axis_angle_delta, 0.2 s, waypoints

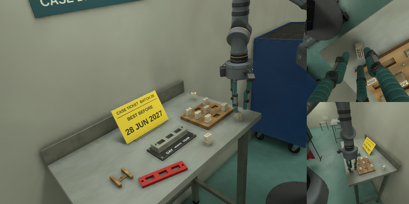R 382 12 60, -1 0 -100, 52 86 0, 37. Base. Camera 539 874 529, 21 -88 -43, -98 -16 -15

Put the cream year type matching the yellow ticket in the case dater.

position: 0.4 0.6 -2.4; rotation: 0.00 0.00 -1.00 0.5; gripper: 0.9
base: 0.0 0.0 0.0
